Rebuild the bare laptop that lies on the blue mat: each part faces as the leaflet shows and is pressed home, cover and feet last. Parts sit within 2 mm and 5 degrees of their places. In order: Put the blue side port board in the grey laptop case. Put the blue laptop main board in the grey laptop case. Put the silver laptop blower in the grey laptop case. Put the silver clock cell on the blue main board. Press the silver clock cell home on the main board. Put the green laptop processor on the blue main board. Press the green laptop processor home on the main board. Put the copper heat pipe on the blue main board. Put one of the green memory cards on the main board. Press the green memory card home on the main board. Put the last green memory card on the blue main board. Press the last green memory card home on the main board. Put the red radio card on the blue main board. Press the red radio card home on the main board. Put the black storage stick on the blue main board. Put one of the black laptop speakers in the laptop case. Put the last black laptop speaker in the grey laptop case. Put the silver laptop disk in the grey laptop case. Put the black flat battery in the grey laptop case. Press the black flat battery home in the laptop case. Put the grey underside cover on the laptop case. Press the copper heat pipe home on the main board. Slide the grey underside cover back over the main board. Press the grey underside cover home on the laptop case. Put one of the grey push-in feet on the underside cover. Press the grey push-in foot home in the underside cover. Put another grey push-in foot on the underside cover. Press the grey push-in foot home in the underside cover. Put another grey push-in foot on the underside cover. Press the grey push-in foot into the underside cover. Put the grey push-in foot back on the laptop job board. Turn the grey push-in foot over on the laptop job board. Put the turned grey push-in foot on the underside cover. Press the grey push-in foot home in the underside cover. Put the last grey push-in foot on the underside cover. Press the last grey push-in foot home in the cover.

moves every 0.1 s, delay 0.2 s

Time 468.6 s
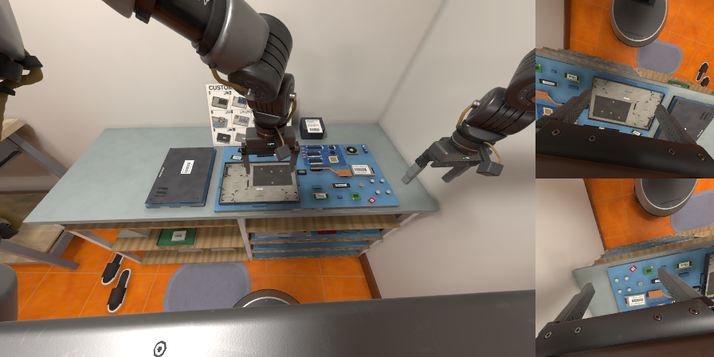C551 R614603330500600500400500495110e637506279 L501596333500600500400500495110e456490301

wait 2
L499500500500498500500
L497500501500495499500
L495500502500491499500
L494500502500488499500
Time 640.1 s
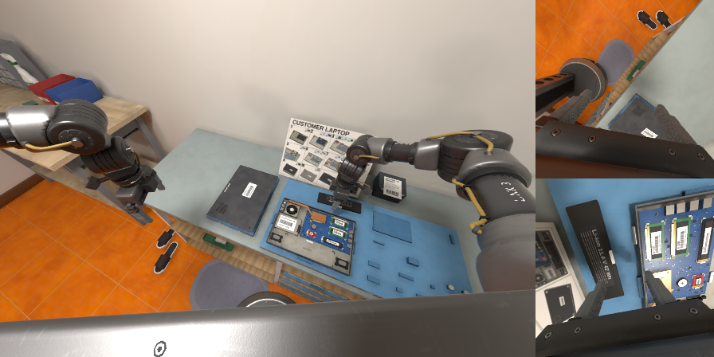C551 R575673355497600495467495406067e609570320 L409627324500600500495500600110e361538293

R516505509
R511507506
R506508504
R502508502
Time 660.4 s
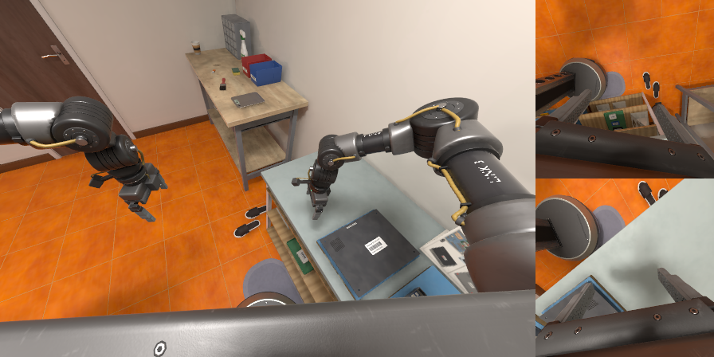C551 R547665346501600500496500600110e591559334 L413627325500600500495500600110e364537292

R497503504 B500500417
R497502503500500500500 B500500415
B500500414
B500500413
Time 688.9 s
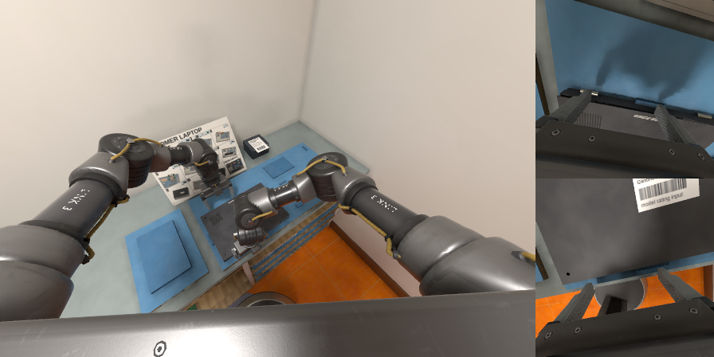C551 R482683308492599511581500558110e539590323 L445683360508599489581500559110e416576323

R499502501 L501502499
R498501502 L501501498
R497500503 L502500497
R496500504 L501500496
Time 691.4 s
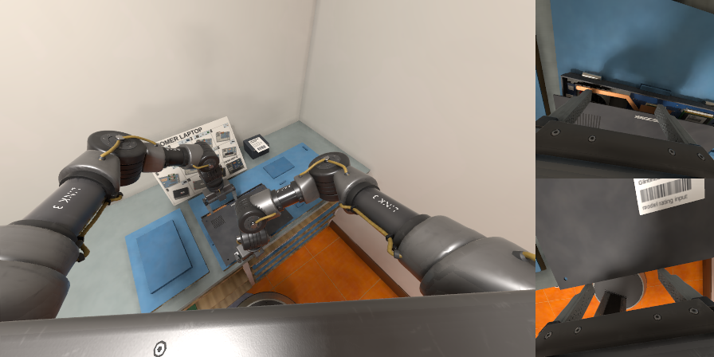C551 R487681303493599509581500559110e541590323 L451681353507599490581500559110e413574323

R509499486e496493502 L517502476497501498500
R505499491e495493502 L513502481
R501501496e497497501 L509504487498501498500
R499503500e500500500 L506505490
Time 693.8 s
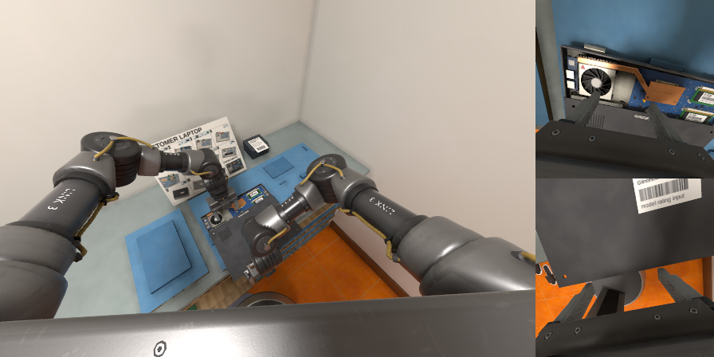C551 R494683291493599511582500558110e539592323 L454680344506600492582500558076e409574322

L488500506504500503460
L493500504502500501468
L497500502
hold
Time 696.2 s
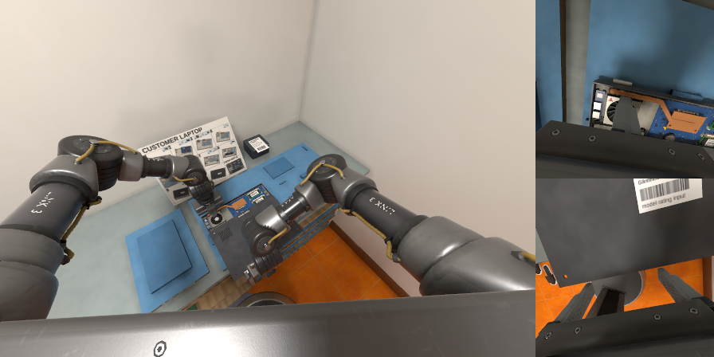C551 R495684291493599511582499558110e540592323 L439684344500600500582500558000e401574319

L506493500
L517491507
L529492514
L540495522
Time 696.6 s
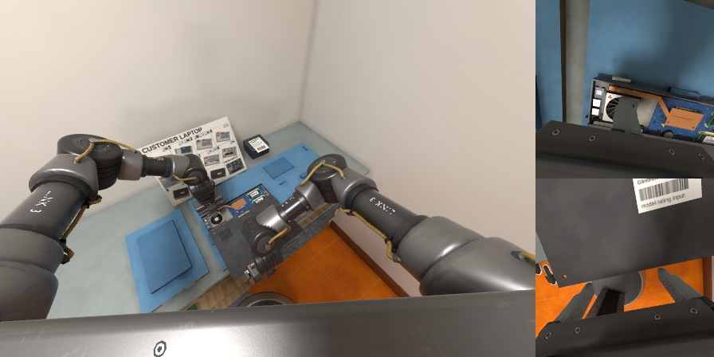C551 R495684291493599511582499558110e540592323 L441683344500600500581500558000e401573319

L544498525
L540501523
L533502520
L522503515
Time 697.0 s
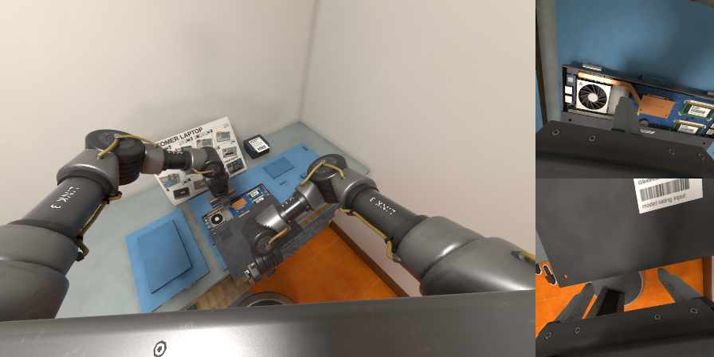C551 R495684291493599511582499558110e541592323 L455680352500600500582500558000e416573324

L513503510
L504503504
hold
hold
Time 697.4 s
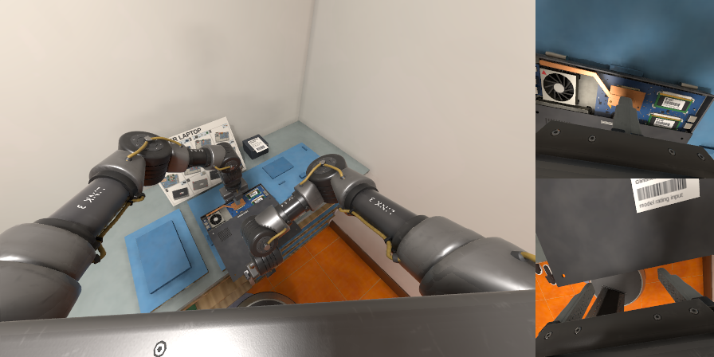C551 R494684291492599511582500558110e538592322 L464681358500600500581500558000e426576325

hold
hold
hold
hold
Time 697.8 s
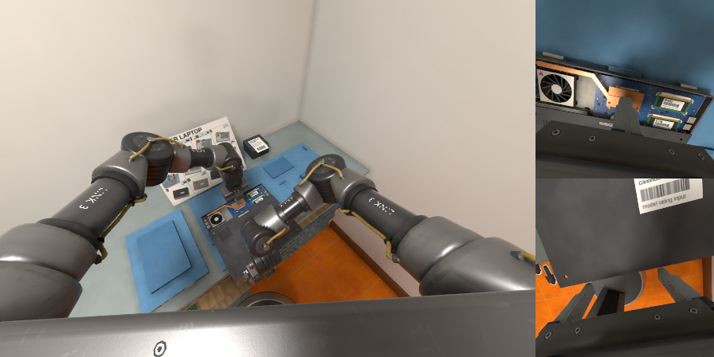C551 R494684291493599511582499558110e539592322 L465682358500600500581500558000e428576325

hold
L499501501
hold
hold
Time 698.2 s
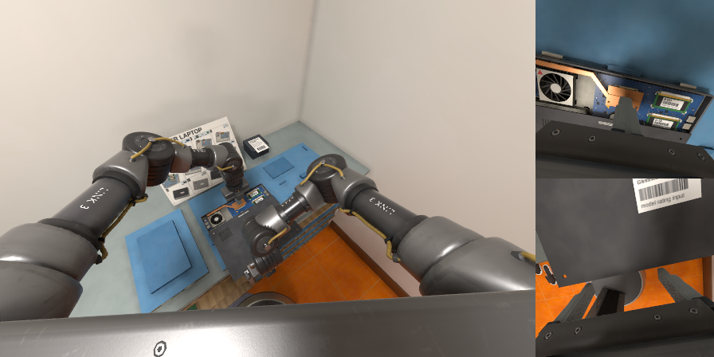C551 R495684291493599511582500558110e539592322 L466682358500600500582500558000e428576325

hold
hold
hold
L499504500
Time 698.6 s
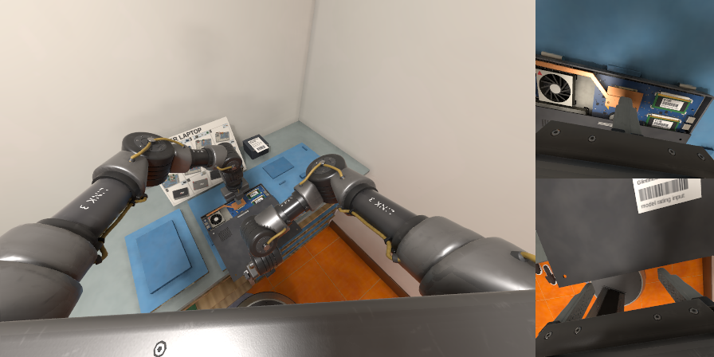C551 R494684291493599511582499558110e539592322 L465682358500600500581500558000e428576325

L499508499
L499510499
L499509500
L499511500
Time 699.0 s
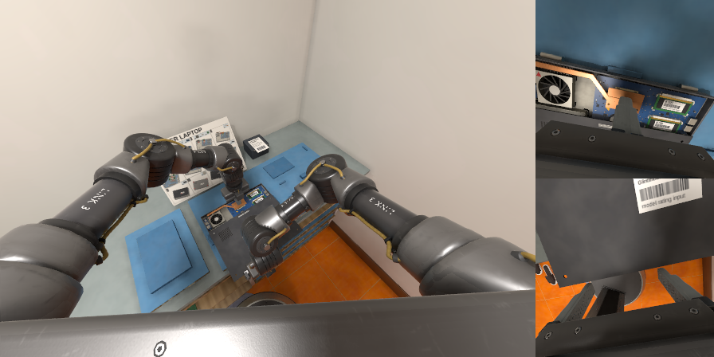C551 R495684291493599511582499558110e539592322 L465683358500600500581500558000e429577324

L499514500
L499514500
hold
hold
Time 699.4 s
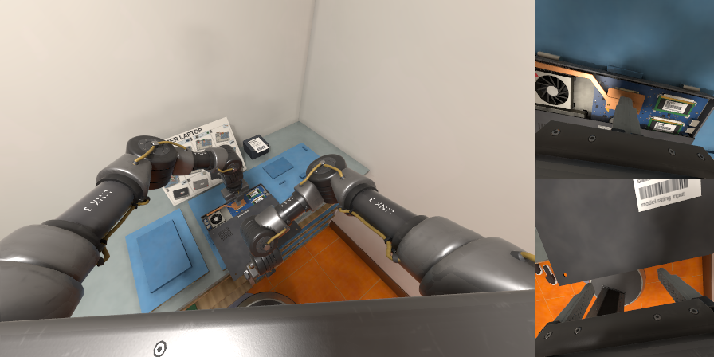C551 R494684292493599511582499558110e538592324 L465684359500600501581500558000e428579325

R500501504500500500490 L499512500
R503501505 L499510500499500500530
R506501507 L499508500
R508501508 L498505500499500499540
R509501508 L495502498497500497540
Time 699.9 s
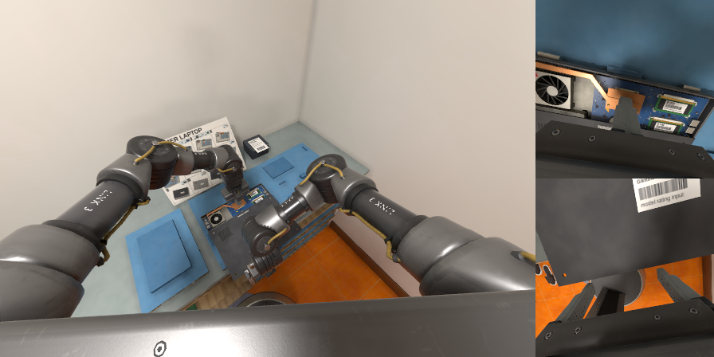C551 R495684292493599512582499558100e539592324 L465684359500600500581500558000e429579325

R511501509 L495499497494500495540
R513501509 L490497494493500496540
R510501507 L490496493494500495540
R506500504500500501500 L493497494495500496528
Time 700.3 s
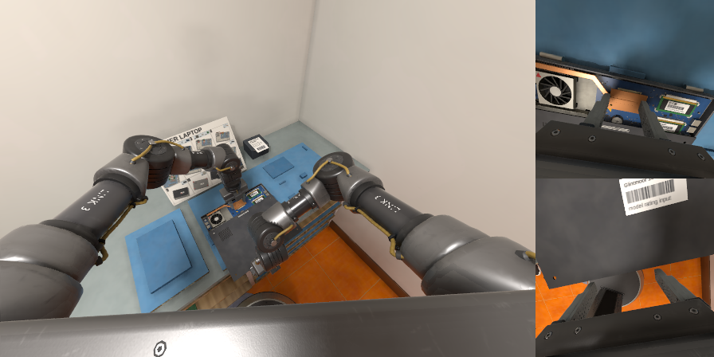C551 R499684294493599511582499558100e545591324 L464684357503600496582500558058e427578324

R503500502 L494499496
R502501501
hold
hold
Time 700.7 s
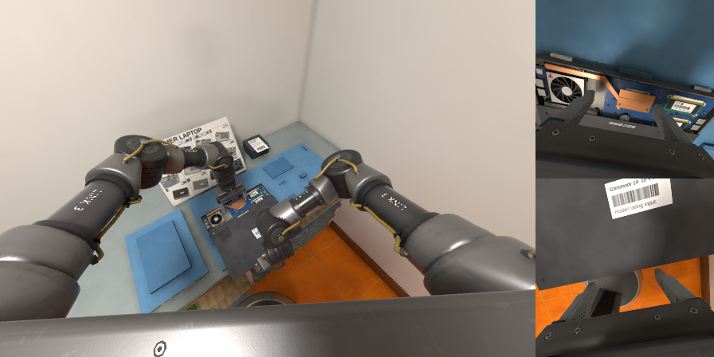C551 R502684296492599512582500558100e549590326 L461682356508599489581500558100e423578324

hold
R499500500
hold
hold
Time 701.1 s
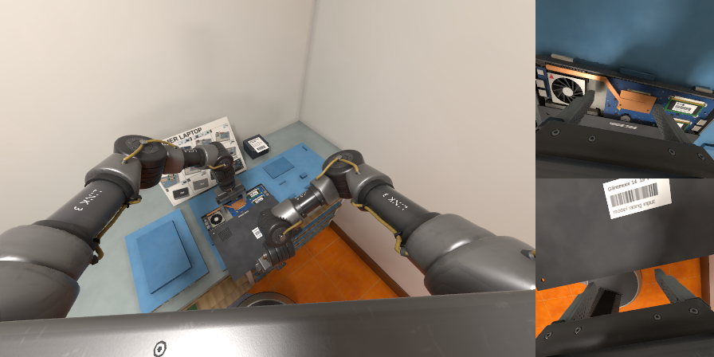C551 R503684296492599511582500558100e550591325 L461683355508599489581500558100e423578324

hold
hold
R498501500 L498501500
hold
L498501500
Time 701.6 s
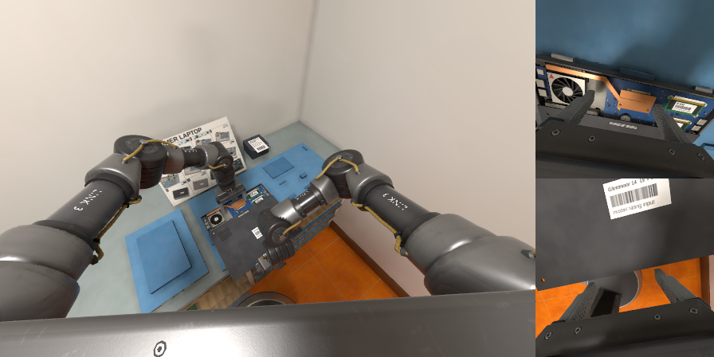C551 R503684296492599511582500558100e550590325 L461683355508599489581500558100e423578324

hold
hold
L503501495
L506501490e502497502
L508503487
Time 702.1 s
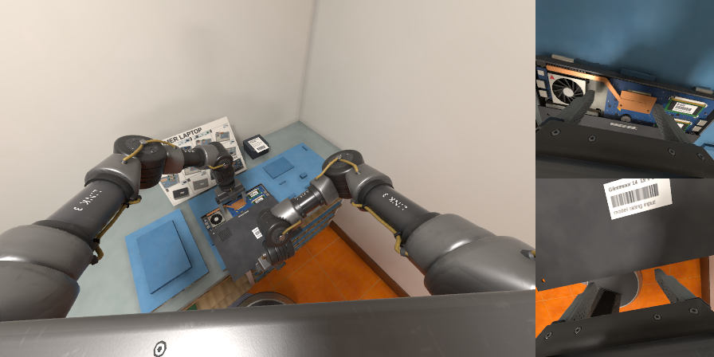C551 R502684296492599511582500558100e550591325 L461683355508599489581500558100e423578324

L508503487
L507505489
L505506492
L502507495
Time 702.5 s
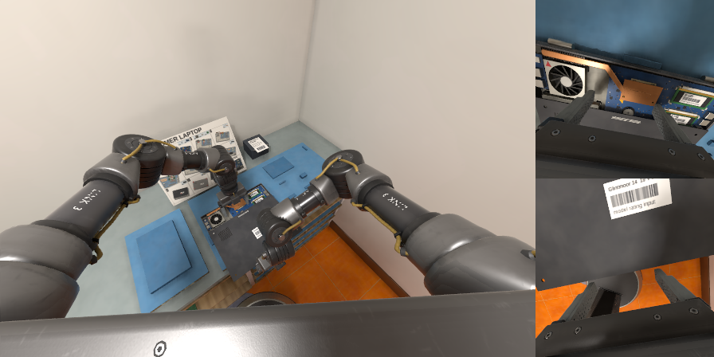C551 R502684296492599511582500558100e550590325 L464683350507599489582500558100e422577324

L501508496
L501509496498501500500
L502509496
R499501503 L502508494
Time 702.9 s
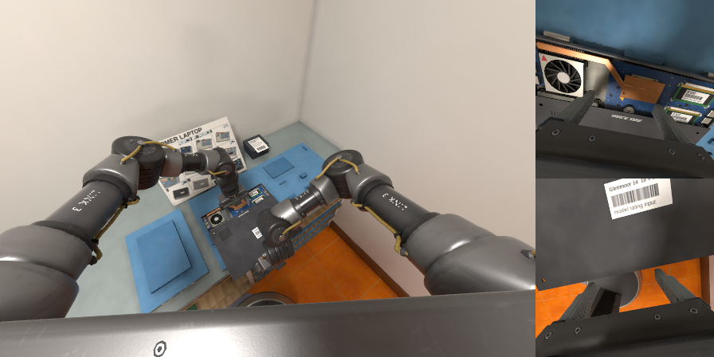C551 R502684297492599512582500558100e550591326 L465684350508599491581498559100e422578324

R498501505 L503508493
R497500505 L504508492
R497500504 L505508491
R497499504 L504505493
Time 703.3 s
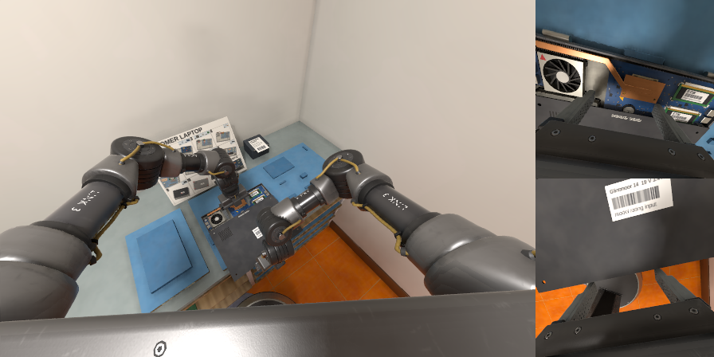C551 R502684297492599511581500558100e551590326 L466684350509599492581498559100e422578324

R497499504 L505501492
R498498502 L504500492
R498497502 L504499492
R498496502 L504496492
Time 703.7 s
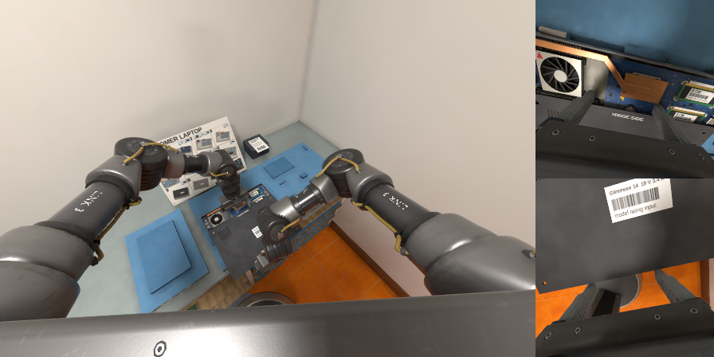C551 R502684298492599511582500558100e551590325 L466686348507599491582500558101e423579323

R498495502 L504493492
R498495502 L504493493
R498495503 L504494493
hold
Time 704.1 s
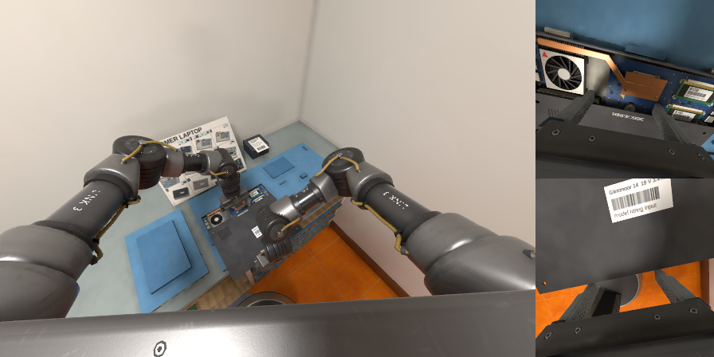C551 R502682298492599510582500558100e550589326 L466684348507599490581500558101e423578323

hold
hold
L503502494
R497500503 L503503494
R498501503 L503504494
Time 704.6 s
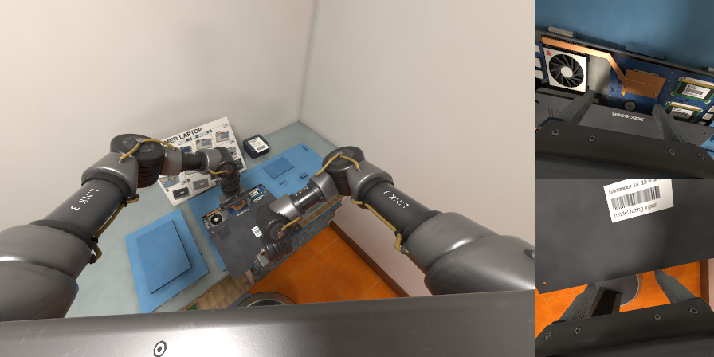C551 R502682298492599510582501558100e550588326 L466682348507599490581500558101e422577324

R498503502 L503504494
R498503502 L502505495
R499503502 L502505495
R499502501501500500500 L502504495
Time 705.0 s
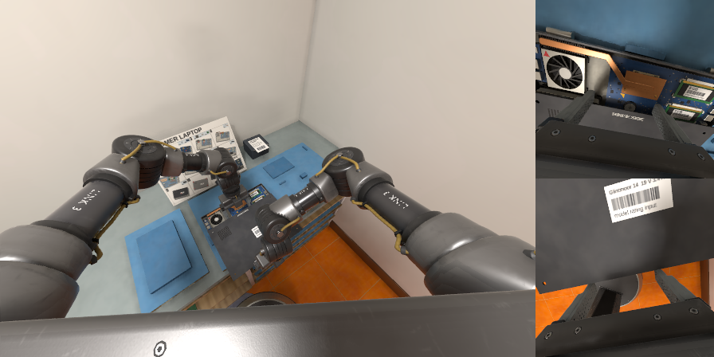C551 R501682298492599510582501558100e550589326 L466684348507599490581500558101e423578323

R499501502 L501503497
R499501502 L500502499
R499501501 L499502501
R499501500 L498502502
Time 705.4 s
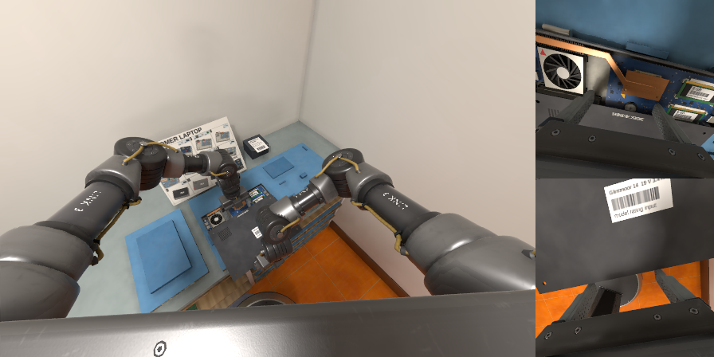C551 R501683298492599510581500558100e549590326 L466685348507599489581500558101e422579324

R500500499 L496502503
R500500498 L496502503
R500501498 L496501504
R500501498 L497499503
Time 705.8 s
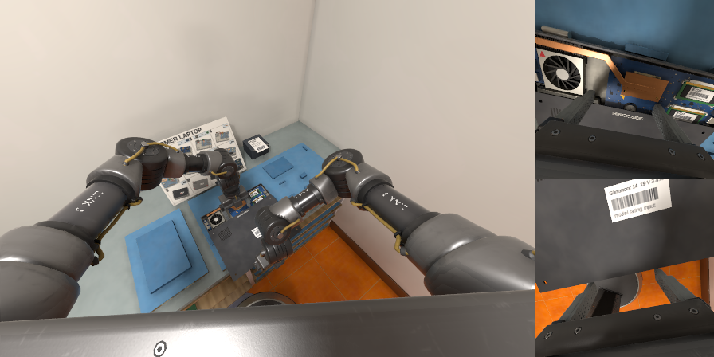C551 R502683297492599511582500558100e549590326 L465685348507599488581501558100e423579324

L498497502
L499495501
L499494500
hold
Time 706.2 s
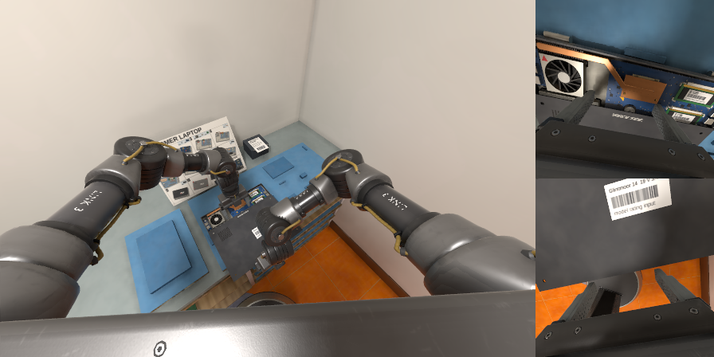C551 R502683297492599511582500558100e549590325 L465684349508599488582500558100e423578323

L499498500
hold
hold
hold
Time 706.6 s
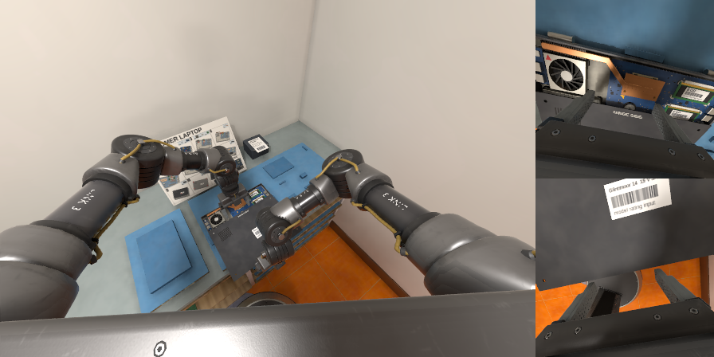C551 R502683297492599511582500558100e550590326 L465683349508599489582500558100e422577324

R499500500 L500503500
L501505500
R500500501 L501505499
R500501501 L500504499
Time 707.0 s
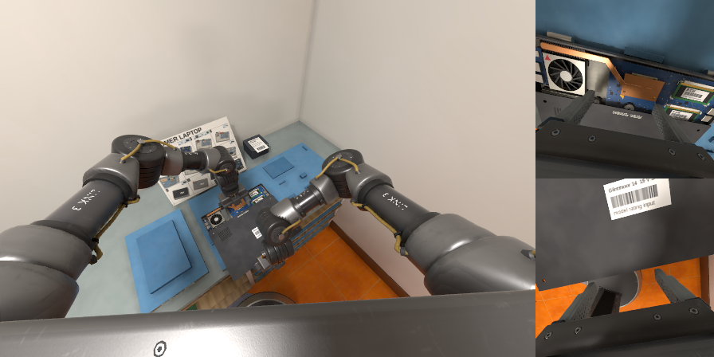C551 R502683297492599511582500558100e550590325 L465683349508599489582500558100e422577324

hold
L500502499
R498500501 L501501498
R497500503 L501501497500500499500
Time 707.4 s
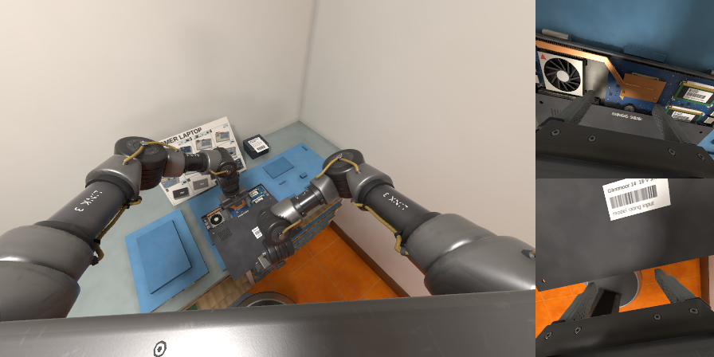C551 R502683297492599511582500558100e550590325 L466684349508599489582500558100e423579324

R496500504 L501500497
R496500504 L501500497
R496500504 L502500496
R495499504 L503500495
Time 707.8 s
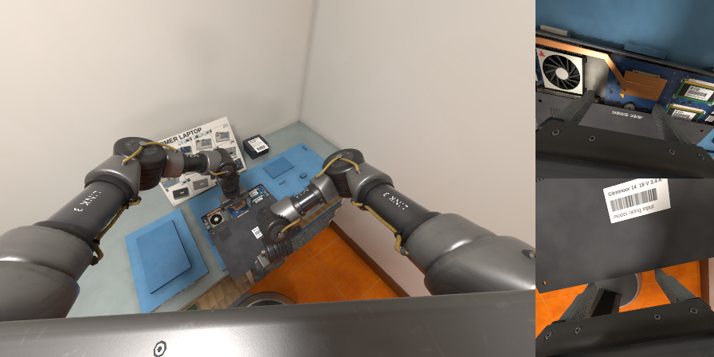C551 R502683298492599511582500558100e550590326 L466684348508599489581500558100e422579323

R495498505 L503499495
R496496505 L504498495
R496495505 L504495495
R496495505 L504493494
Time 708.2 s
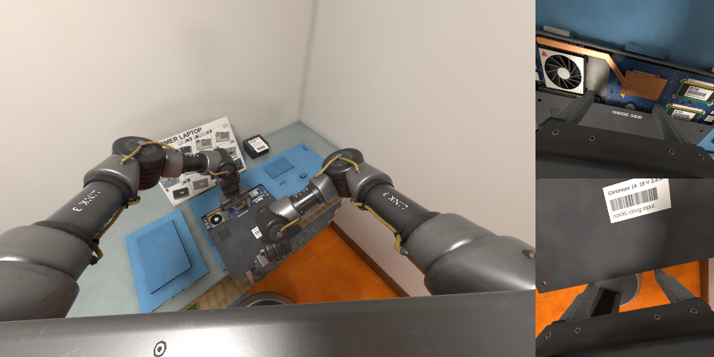C551 R502683298493599510582500558100e550590326 L466684348507599490581500558100e422578323

R496495505 L504493495
R496495505 L504495495
R496496505 L504497495
hold
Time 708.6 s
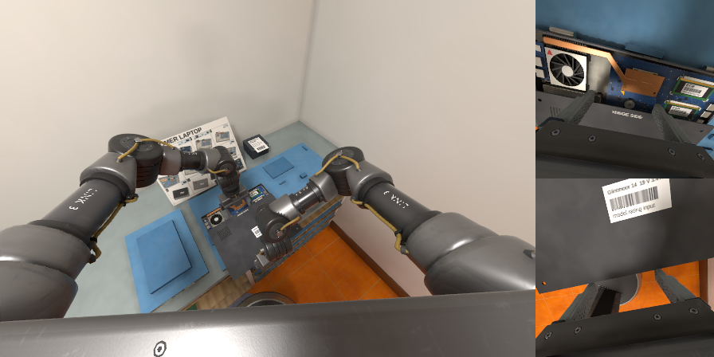C551 R502681298493599510582500558100e549588326 L466681348507599490581500558100e421577324

hold
hold
R493499508 L501501498
R490499512 L498501502
R485499519 L493501509
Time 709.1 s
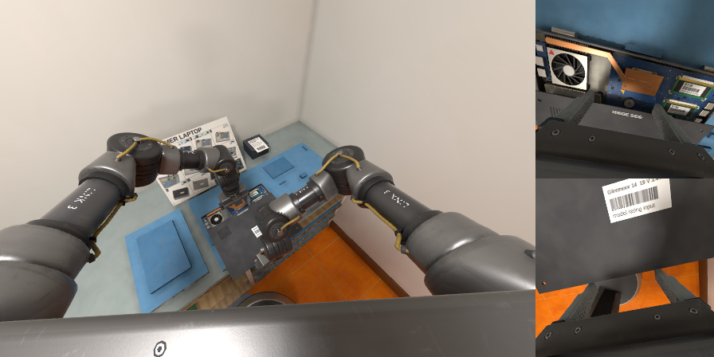C551 R502681298493599510582500558100e549588326 L466681348507599490581500558100e421576324

R481499525 L490501515
R478499530 L486501520
R477499531 L485501522
R477499530e492491502 L485501520
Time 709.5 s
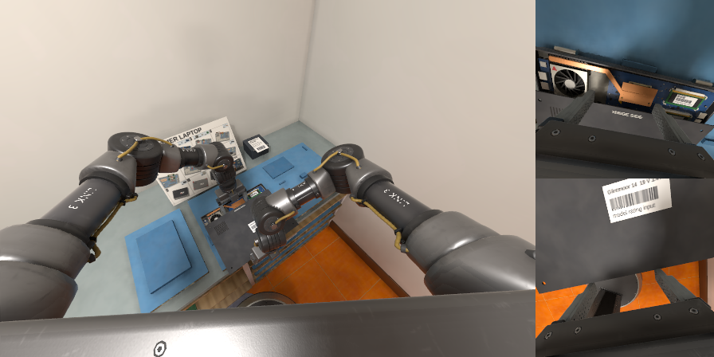C551 R497681304493599509582500558100e548587327 L462681354507599490581500558100e421576324

R480499527 L488501517
R485498521 L492501511
R489498515 L497501505
R493499510 L501501500
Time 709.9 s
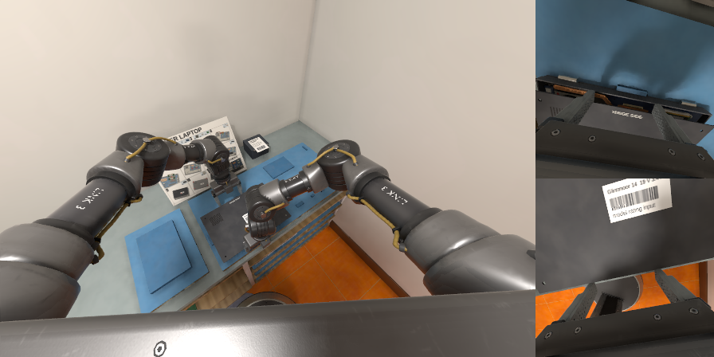C551 R491681313493599509582500558100e545584327 L455680363508599490581500558100e425576324

hold
hold
hold
hold
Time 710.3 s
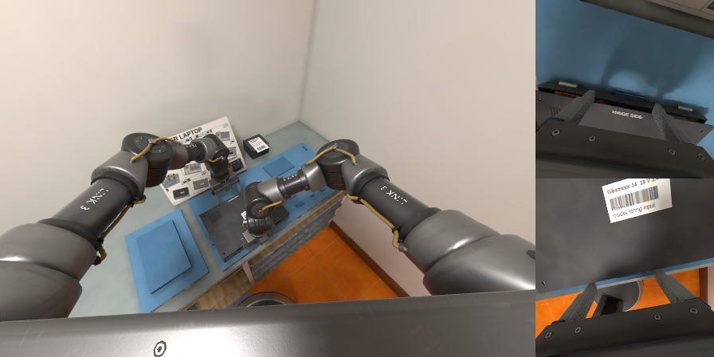C551 R489681315493599509582500558100e544583327 L454680365507599490581500558100e427577324

hold
hold
L503503494
R496500504 L504504494
R497502504 L504505494
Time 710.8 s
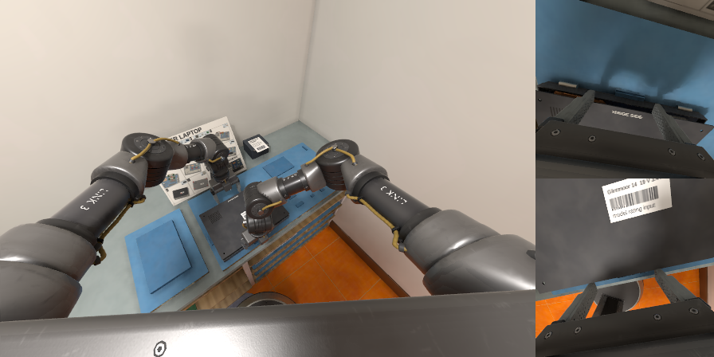C551 R489681315493599510582500558100e544583327 L454680365507599490581500558100e427577324

R497503505 L505505494
R497504505 L504506494
R497503505 L504506495
R496503505 L504505495
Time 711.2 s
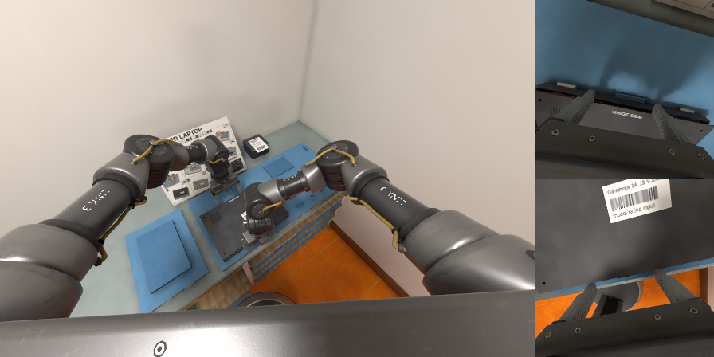C551 R490682315493599509581500558100e544584327 L454682365507599490581500558100e428578324

R496502505 L504504495
hold
R496501505 L504503494
L503503495
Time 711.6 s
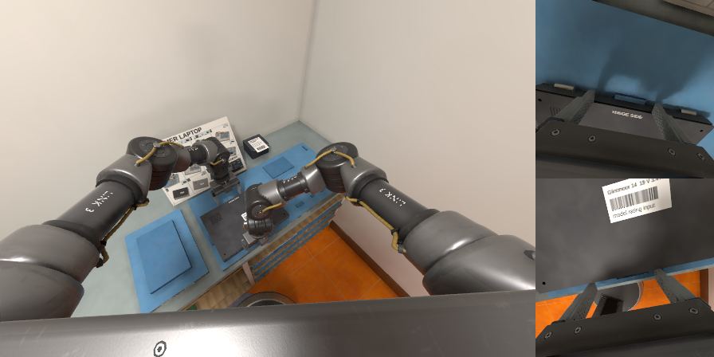C551 R489683315493599509582500558100e544585326 L454683365507599490581500558100e428579324

R497500504 L503503496
R497499502 L502502497
R498499501 L501501498
R499499500501500500500 L500501499
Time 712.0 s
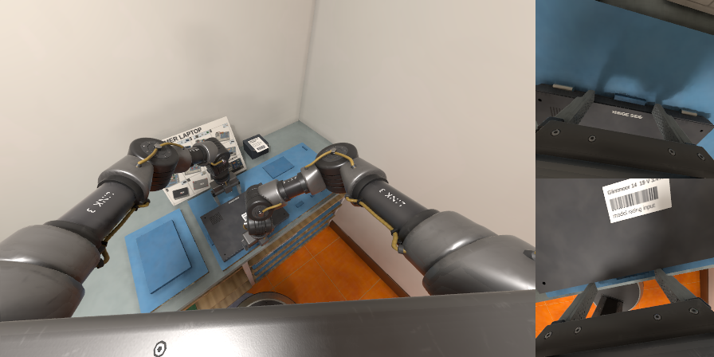C551 R489684315493599510582500558100e544586326 L454684365508599490581500558100e429580324

R500500499 L498501501
R501500498 L497501502
hold
hold
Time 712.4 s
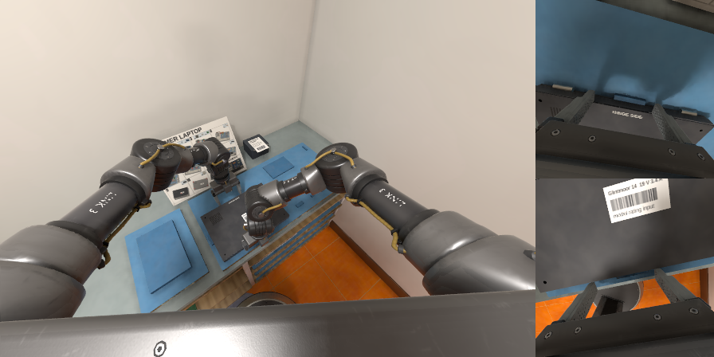C551 R490684315493599511582500558100e544585326 L454684366508599489582500558100e430580324

hold
hold
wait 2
R499498500500500500510 L499499500500500500510
R499496500 L499497500
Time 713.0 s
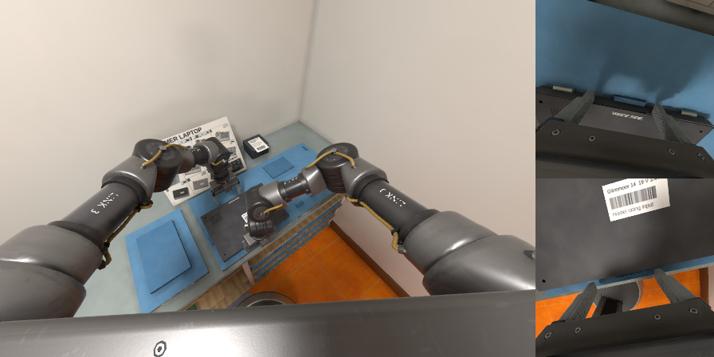C551 R490684315493599511582500558100e544586326 L453684366508599489582500558100e431581324

R499495500 L499494500
R499494501 L500494499
R496495506497500498500 L505495495503500502500
R494497512494500495500 L509497491506500505500
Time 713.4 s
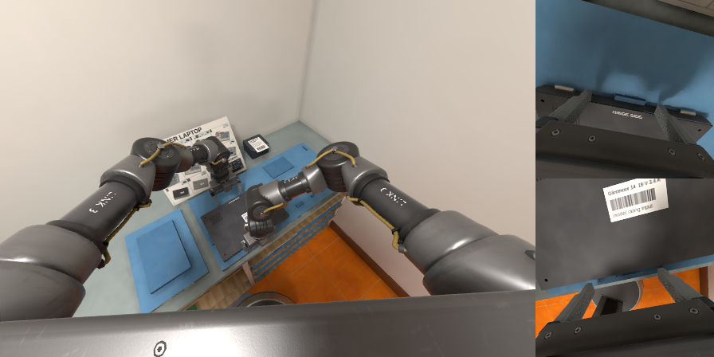C551 R490682315492599511582500558110e545585327 L453683366508599489582500558110e430579324

R492500515492500494500 L511499490508500506500
R492503514493500495500 L510501491508500505500
R495505509496500497500 L506504494
R498506503 L502506497502500501500
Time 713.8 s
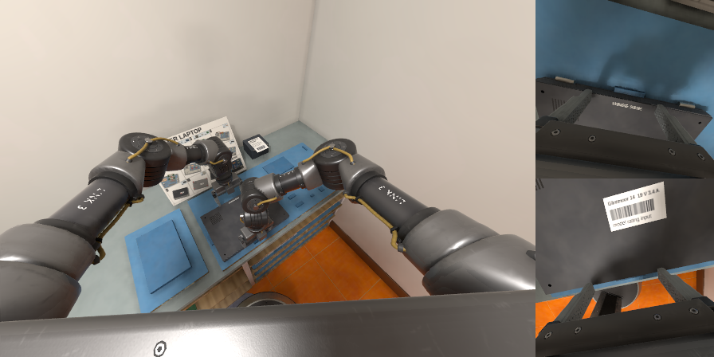C551 R488681319497600504582500558110e541582327 L456681363503600495582500558110e425576324

R500506501 L500507499
R500507500 L500507500
R500507500 L500508501
R500508500 L500509500
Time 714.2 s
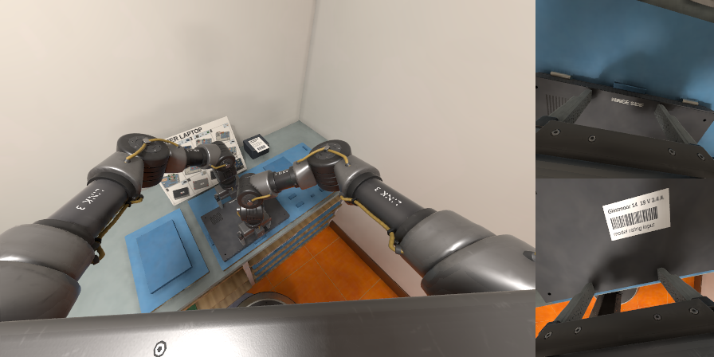C551 R488683321500600500582500558110e539583326 L459683362500600500582500558110e426577324

R500508500 L500509501
L500509500
R500508501
hold
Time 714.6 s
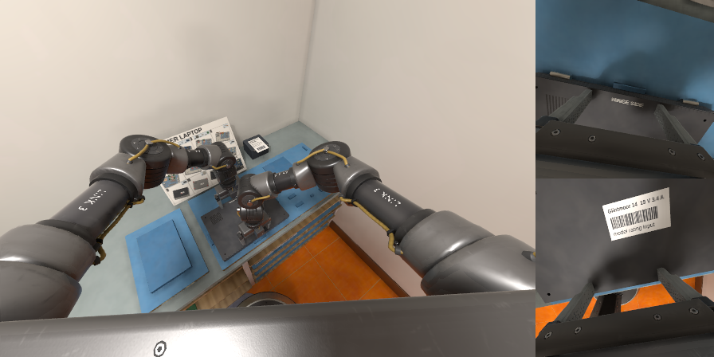C551 R487683322499600501582500558110e538584326 L458683363500600500582500558110e425578325

hold
R500503501 L500504500
R501496501 L499497500
R504483502 L497484498e491483503
R507469502500500500493 L493470495e483472504
